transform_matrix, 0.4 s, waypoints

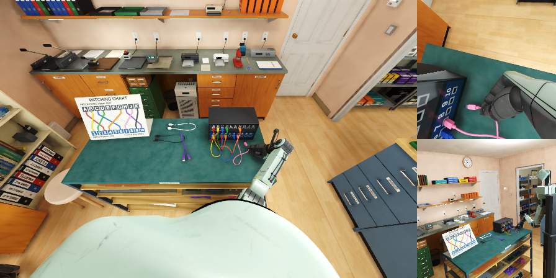R 700 62 896, 3 89 -45, 34 -43 -84, 0, tips 19 49 149, 22 64 151, 8 53 78, -13 50 70. Base. Head 30 52. Camera 96 37 1676, 53 31 -79, 50 -87 0
matrix: 0.941 0.338 0.029 0.700 0.128 -0.432 0.893 0.062 0.314 -0.836 -0.450 0.896; gripper: 0.000; thumb: 0.019 0.049 0.149; index: 0.022 0.064 0.151; middle: 0.008 0.053 0.078; ring: -0.013 0.050 0.070
base: 0.000 0.000 0.000
head: 0.523 0.907

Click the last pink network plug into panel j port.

matrix: 0.938 0.346 0.007 0.700 0.149 -0.422 0.894 0.059 0.312 -0.838 -0.448 0.894; thumb: 0.020 0.057 0.147; index: 0.024 0.056 0.148
head: 0.522 0.907
